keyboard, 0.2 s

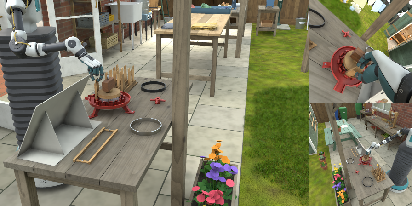R -330 563 1641, 2 100 -1, 97 -3 -25, 20, tips 15 29 125, 24 64 126, 6 64 126, -10 41 64, -21 39 59. Base. Camera 1509, 0 40 92, 100 1 0

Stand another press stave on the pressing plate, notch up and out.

> r22 w9 i1 little 0 0 1
